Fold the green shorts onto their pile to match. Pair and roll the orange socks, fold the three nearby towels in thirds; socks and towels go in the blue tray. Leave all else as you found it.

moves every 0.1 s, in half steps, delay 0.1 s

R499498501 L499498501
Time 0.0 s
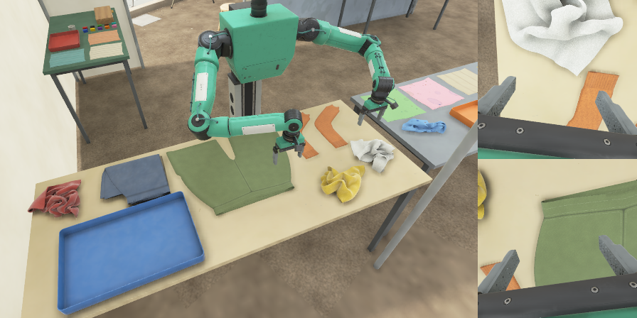C546 R551727475500600500406500465110e459685487 L666733546500600500406500465110e676675639

R489492500500504500500 L500492503500496500500
R475482500499510499500 L504482507500492500500
R460474499499514499500 L507472510499488499500
R452468499499518499500 L510466513499484499500
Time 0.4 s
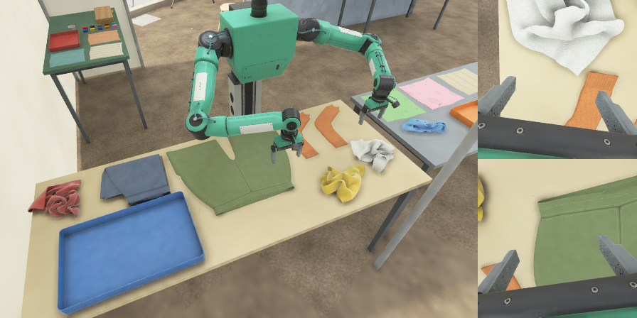C546 R545723475500600499404500473110e455685487 L668729547501600499409500459110e677672640

R445464498500520500500e452464491 L511462514499480499500
R442460497500522500500e446458490 L514460514499478499500
R435454496499526501500e445466498 L515456516499476499500
R429452496497528500500e438456499 L517452517499474499500
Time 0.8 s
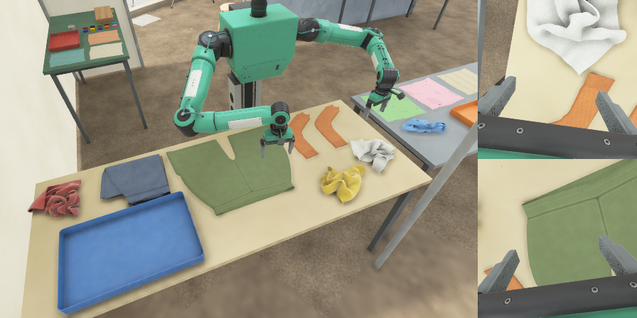C546 R535716474500600498401500488110e443678486 L671722549502600498416501446110e678665643

R424448496499528499500e432450502 L518448519499472499500
R422446497500530500500e433462509 L519448520499472499500
R418444496499532501500e430452511 L522444520499472499500
R418446496499532501500e428442514 L522444520499470499500
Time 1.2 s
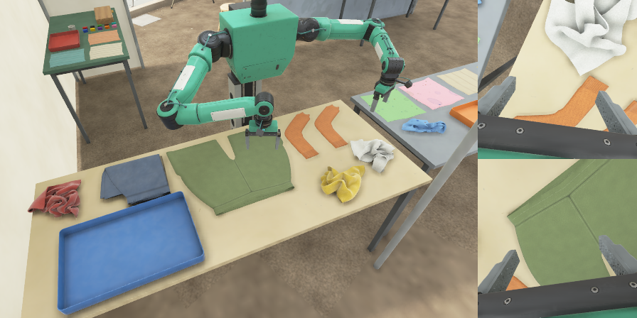C546 R518704474500600497401500510110e427667488 L675711553503600498429500429110e679653648

R415442496499532501500 L522444523499468499500
R414440494499534501500 L522442523499468499500
R412442496497534500500 L521440522499470499500
R412442496497534500500 L521440522499468499500
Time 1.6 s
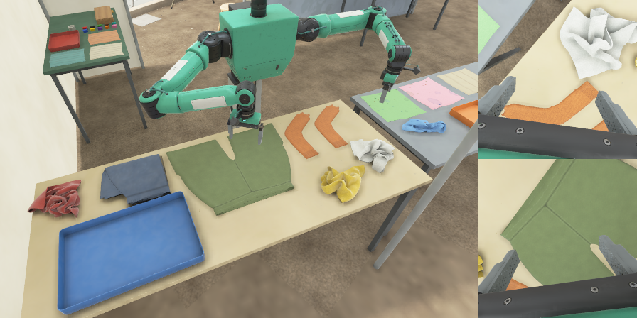C546 R497690473499600495408501538110e412658495 L681697558505600497451500413110e678639652

R412442496499534501500 L522442523499468499500
R415442496499532501500 L522444523500470497500
R417442497499532501500 L522444523500470497500
R418444496500532503500 L521444522499470499500
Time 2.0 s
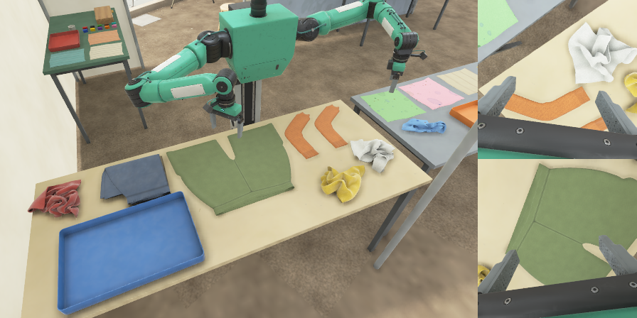C546 R482680472497600494418501557110e399652504 L686686562506600498469500405110e675627656

R421446496500530503500 L521448522499472499500
R427450496499528501500 L519450520500474497500
R429452496499528501500 L518452519501474499500
R434456497499526501500 L517456517501476499500
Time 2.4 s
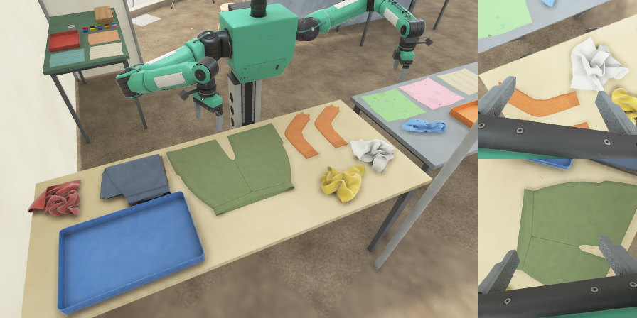C546 R464667471495600495434500575110e390647512 L691674566508600499492500400110e673621658

R441460499499524501500 L515460516500478497500
R446462499499522501500e478480524 L515464516499480499500
R452468499499518501500e480474525 L511468514499484499500e496492504
R459472501501514501500e483474522 L510472513501486499500e497492500
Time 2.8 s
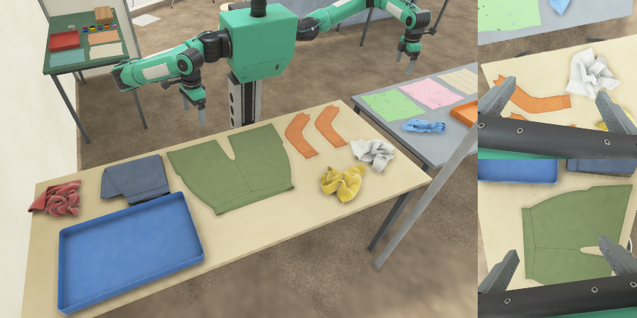C546 R453660471493600495447500584110e385643519 L694667569509600500506499400110e671617660

R473482501501510501500e493480513 L505482509501490499500
R489492500e494492506 L503492503500496500500
hold
hold
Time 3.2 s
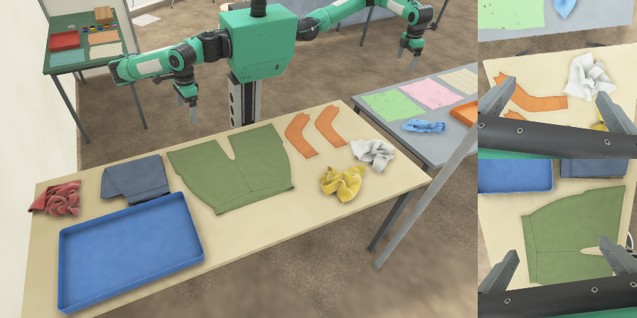C546 R450658471493600496449500586110e383640521 L695665569509600501509500400110e671616660

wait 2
R497498503
R496496504 L497496506
hold
R499498504
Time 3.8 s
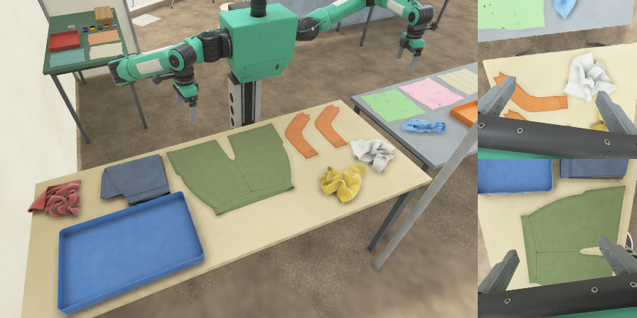C546 R450658471492600496449500586110e383640521 L695665569509600501509500400110e671616660

hold
hold
B499499500
B493493500
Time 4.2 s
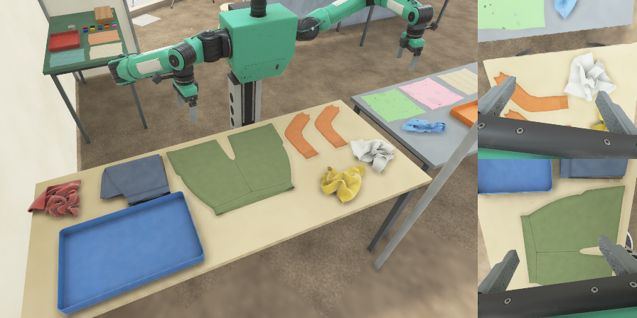C546 R450658471492600496449500586110e383640521 L695665570509600501509500400110e670616660

B483484500
R491498505499500499500 B473473501
B465465501
B460460500
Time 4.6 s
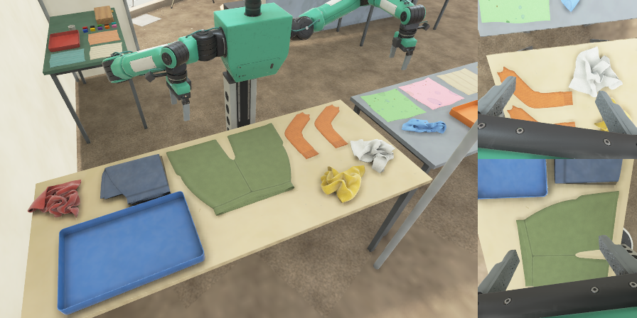C546 R434658479493600495449500586110e369640528 L679665578509600501509500400110e657615667

B459460500
B462463500
B468468501
B477477500
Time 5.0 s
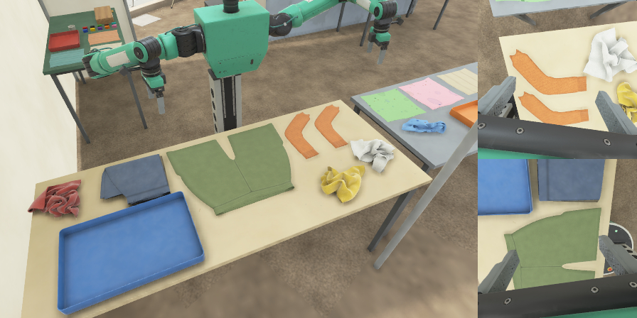C546 R415658487493600495449500586110e349640537 L660665586509600501509500400110e636616677

B487487500
hold
hold
hold
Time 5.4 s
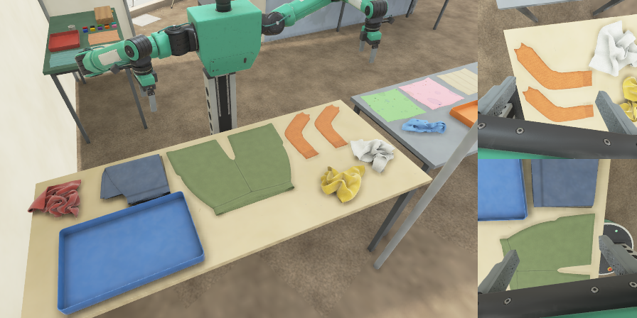C546 R412658489493600496449500586110e345640538 L656665588509600501509500400110e632616678

hold
hold
hold
hold
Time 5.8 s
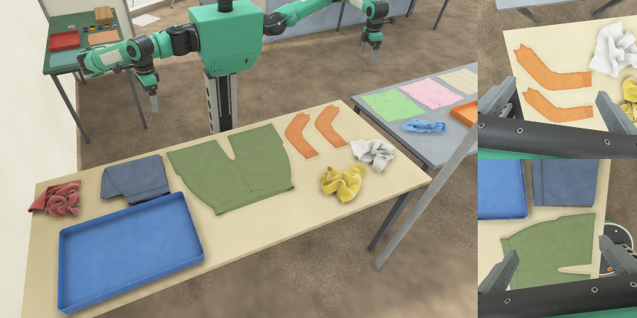C546 R412658489493600495449500586110e345640539 L656665588509600501509500400110e632616679

hold
hold
hold
R497510508500498500500 L483508503500504500500
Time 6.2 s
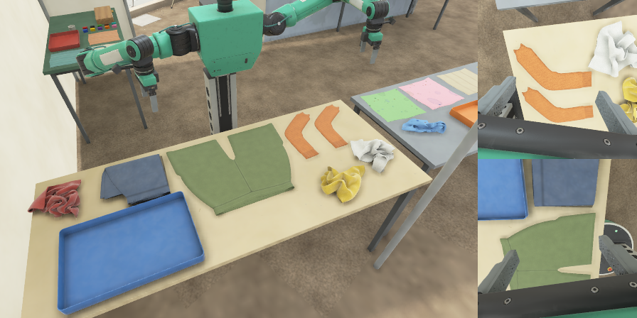C546 R412658489493600496449500586110e345640539 L656666588509600501509500400110e632616679

R495522515499496501500 L466520499500510500495
R494530520499496501500 L456530498500514500500
R494534520499496501500 L451534498499516501500
R495540521499494501500 L446538496499518501500
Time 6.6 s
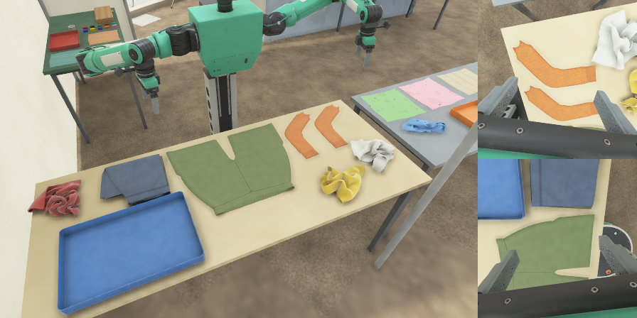C546 R412664492492599495446500584110e342641542 L648672587509600500500500400105e631616680

R495544524499492501500 L441544496500520503492
R495548527499492501500 L434550495500522503500
R494552528497492503500 L429552496500524503496
R494556531497492503500 L425554494500526503500
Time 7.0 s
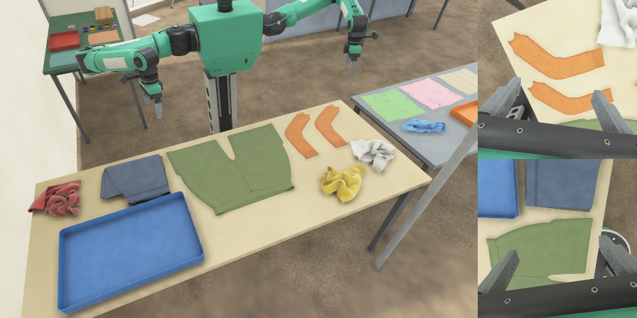C546 R411675497490599493442500581110e339643548 L635682586507600499484500401093e632618680

R495558532497492503500 L421558493500528503495
R495558532499492501500 L421558493501528501500
R494562534499492501500 L418560493501528501495
R494562534497490503500 L415564493500528503500
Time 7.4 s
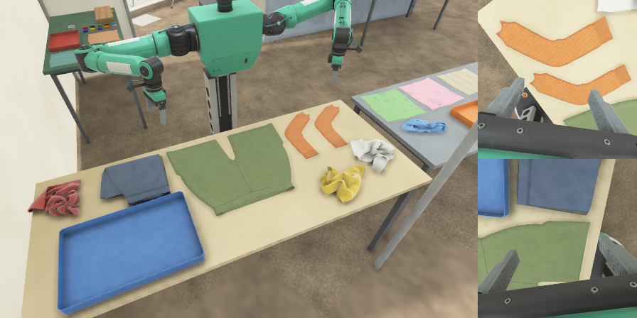C546 R410689504489599490437500577110e335643555 L617695584506600498463501407083e636628675

R494564534497490503500 L414564494500528503494
R495564535497490503500 L411566494500530503500
R494564537497490503500 L412566493500530503495
R495564535497490503500 L412564493501530501500
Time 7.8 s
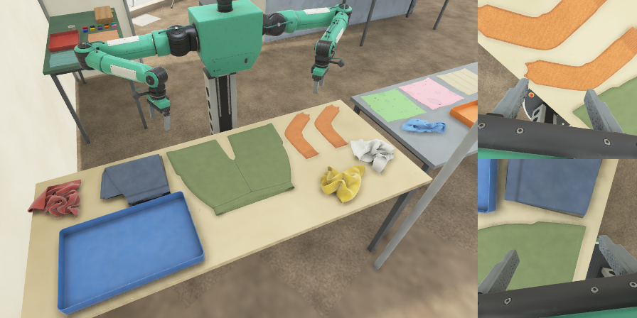C546 R409705512487598487430500572110e333642560 L596712583503600497441500419072e640653666

R494564534497490503500 L412564493501530501495
R494564534497490503500 L415562493501530501500
R494564534497492503500 L415562493501528501496
R494560534499492501500 L419560494501528501500
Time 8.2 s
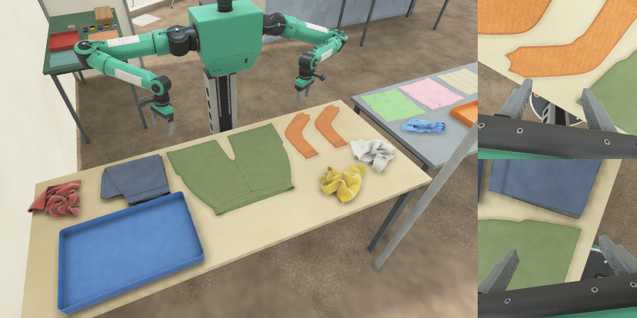C546 R408717518486598484426500567110e332642562 L580724581502600498427500432063e636681655

R495558532499492501500 L422558494501526501496
R495554530497492503500 L425554494501526501500
R495552530497492503500 L428552494500524503500
R497550528497492500500 L434550495501522501500
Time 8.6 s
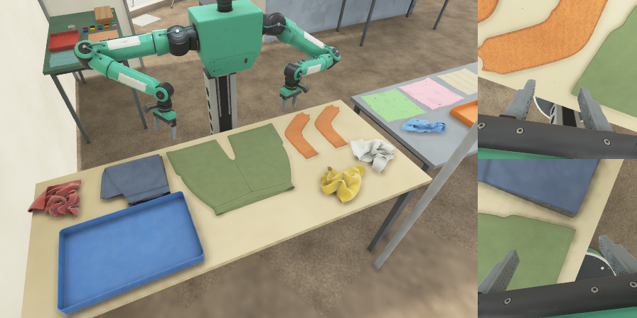C546 R407730524485597482422500563110e333643562 L563737580501600499415500447059e627699645

R497544525497492500500 L441546496501520501491
R497540523499494501500 L445542498500520500500
R498536521499494501500 L451536498500518500500
R498532518499496501500 L459532498501514501500
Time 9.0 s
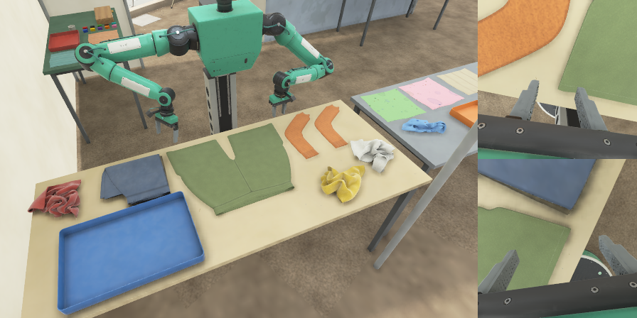C546 R406739529486597480419500558110e333645560 L551746579501600500408501460050e619709639

R498526516499496501500 L466526499500512503500
R498512510 L480514500
R500502506 L493504501500502500500
hold
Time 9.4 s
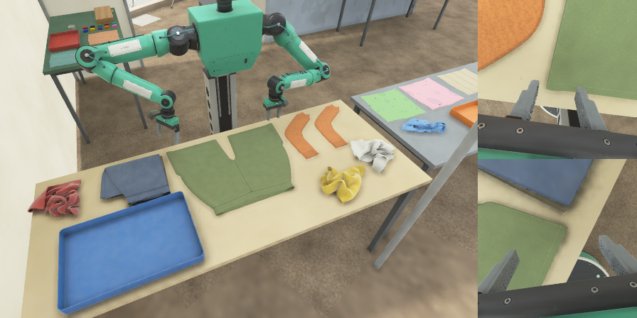C546 R406743531485597479418500557110e334646559 L546750578500600500406500466050e616713637

L503498503
hold
L501498501
hold
R501498501 L503500500
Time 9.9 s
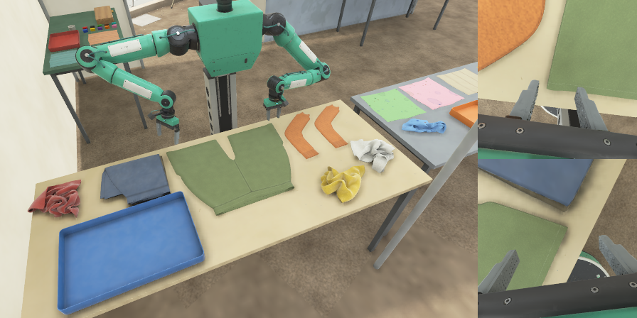C546 R406743531485597479418500557110e334646559 L546750578500600500406500465050e616713637

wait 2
L501498501
hold
R504498501
R510496499500498500500
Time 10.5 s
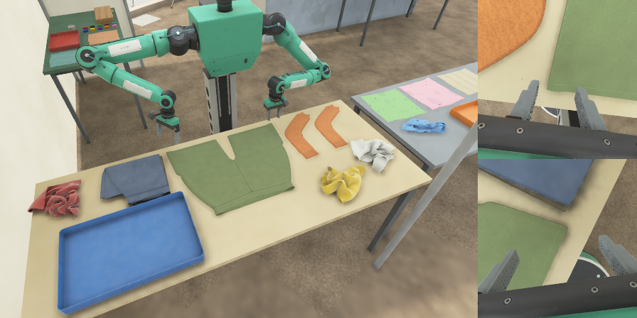C546 R407743531485597479418500557110e334646558 L547750578500600500406500465050e616713637

R520496492500496500500
R531496486499494501500
R544496482499490501494
R554494478500488500500e531532448
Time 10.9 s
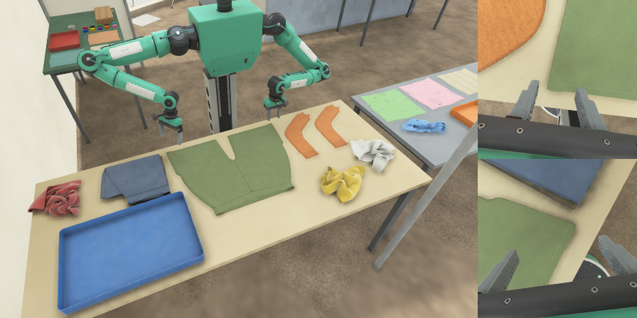C546 R414742527486597478415500552104e337651553 L547750578500600500406500465050e616713637

R563492473500486500495e536530440
R571492467499484499500
R578494466500484500496
R587492463500482500500
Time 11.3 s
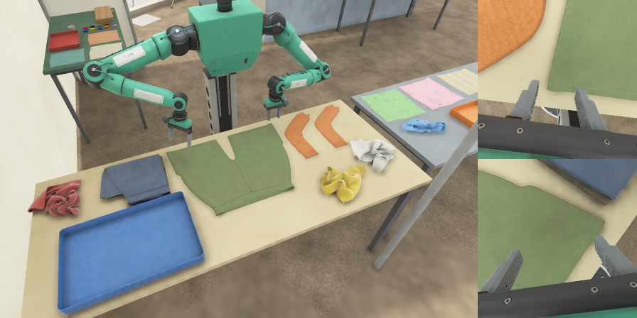C546 R430741519489597477409500541095e346658539 L547750578500600500406500465050e616712637

R593492461500480500495
R596492458497480500500
R598492458497480500494e582526429
R601490458499480499500e586518434
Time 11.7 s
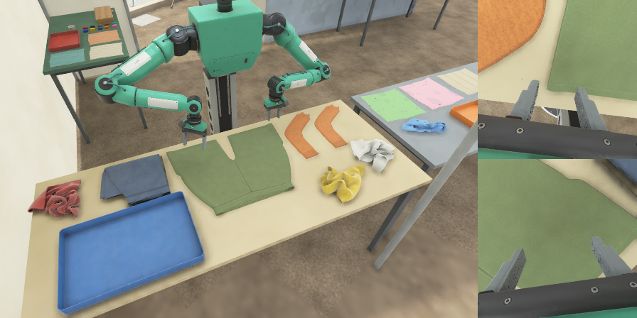C546 R448740510492596474404500529084e362666523 L547750578500600500406500465050e616712637

R600492459500478500495
R601492458500478500500
R600492459499480499496
R597494462499482499500
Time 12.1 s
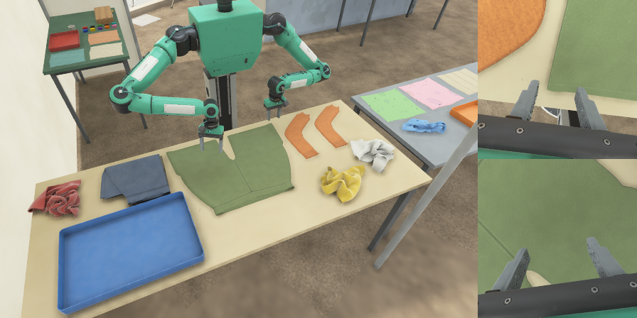C546 R472738500496596474401500512075e380669511 L547750578500600500406500465050e616712637

R594494465499482499500
R590496466499482499500
R585498468497484500493
R583500470497484500500
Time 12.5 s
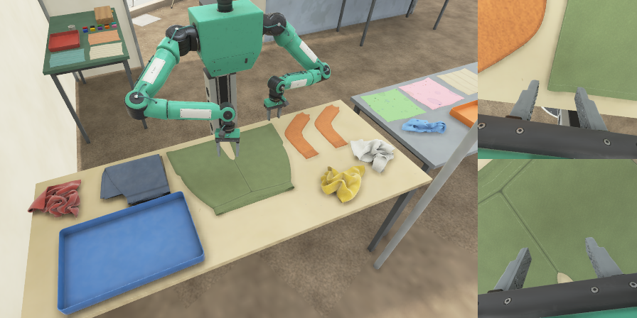C546 R492738491500596472400500499068e398671504 L547750578500600500406500465050e616712637

R585504473499484499500
R588510473499486499500
R595516472499486499493
R600520471497484500500
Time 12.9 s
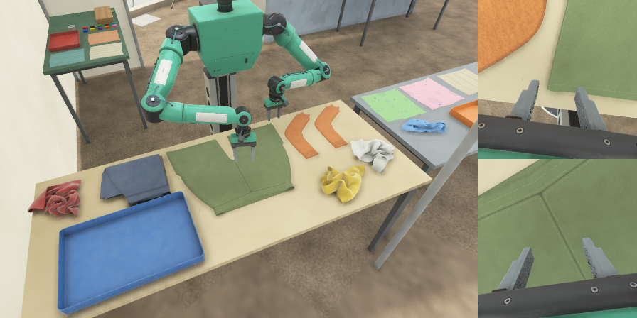C546 R512741485503596472401500488061e415672501 L547750578500600500406500465050e616712637

R602524471497484500500
R601526472497484497500
R597528474497484497493
R592528475499486499500
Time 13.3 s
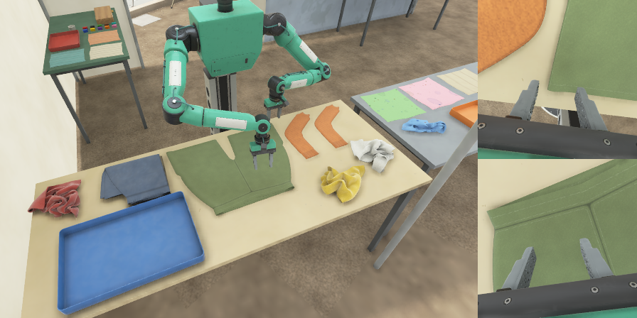C546 R531746479506596472402500478054e436675501 L547750578500600500406500465050e616712637

R587528478499486499500
R580526479496488499500
R568524481496490499500
R555520485499490499500
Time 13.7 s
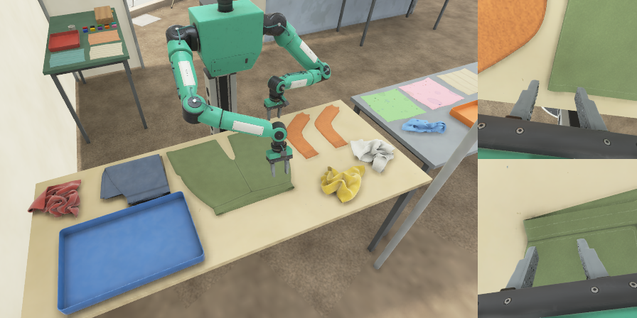C546 R549752474509595471405500469054e455677506 L547750578500600500406500465050e616712637

R540516489499492499496
R526510492
R513506496499498499500
hold
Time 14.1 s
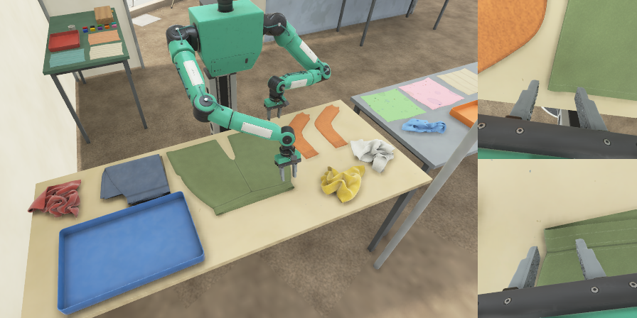C546 R556755471511595471406500465050e462678509 L547750578500600500406500465050e616712637

hold
hold
hold
hold
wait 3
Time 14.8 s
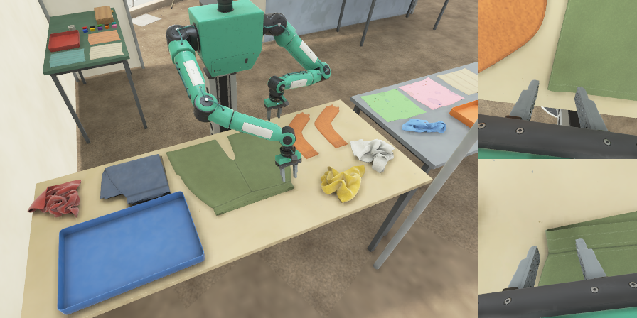C546 R556755471511595471406500465050e462679509 L547750578500600500406500465050e616712637

R494498500
hold
hold
hold
R499504501 L497510503
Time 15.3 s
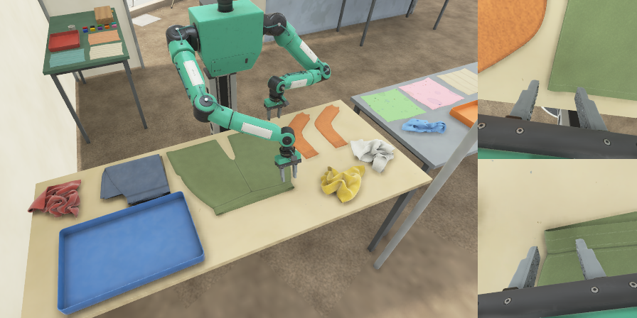C546 R556755471511595471406500465050e462679509 L547750578500600500406500465050e616712637

R499512501 L496522504
R499520501 L493534504
R499522501 L491540505
R497524503 L491542505
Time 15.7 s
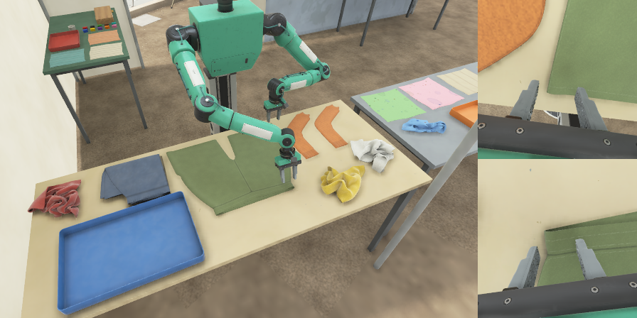C546 R556760471511595471406500465050e463680510 L546757579500600500406500466050e615714640

R497524503 L493540504e497504506
R499520501 L491534505
R499514501 L494526503
R499508501 L494514503
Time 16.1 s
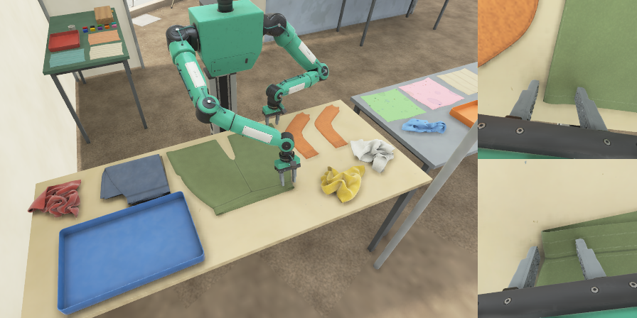C546 R556764471511595471406500465050e464683512 L545765579500600500406500465050e614715641

hold
hold
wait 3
L496498499
hold
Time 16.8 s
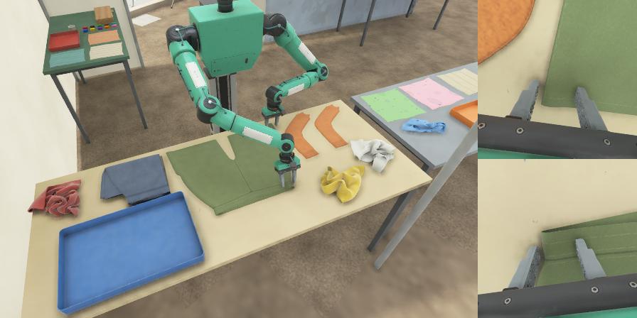C546 R556765471511595471406500465050e465683512 L545765579500600500406500465050e614715641

hold
hold
R499500501 L497502503
R499504501 L497506503
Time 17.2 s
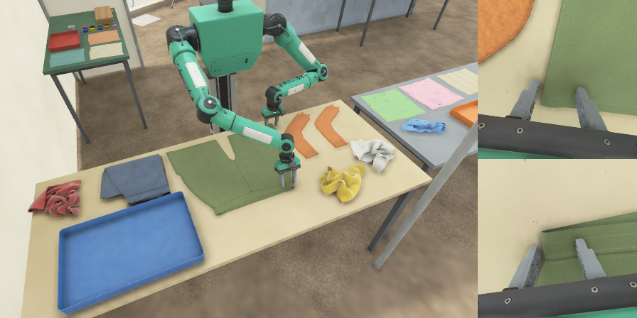C546 R556765471511595471406500465050e465683512 L545766579500600500406500465050e614715641

R497508503 L499508501
R496508501 L497508500
R497506500 L497506500
R496508501 L497506500
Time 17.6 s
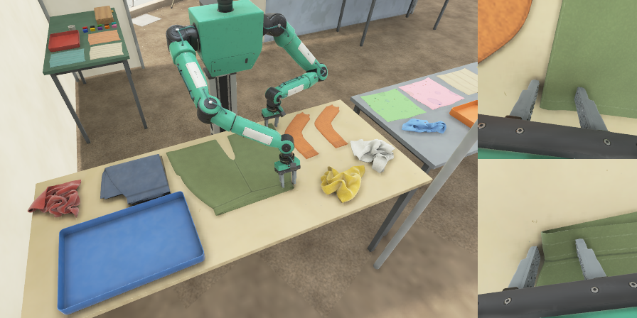C546 R556766471511595471406500465050e465684513 L545767579500600500406500466050e613715641

R496508501
hold
L499502501
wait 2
R497506500
R496504501 L499504501
R496502501
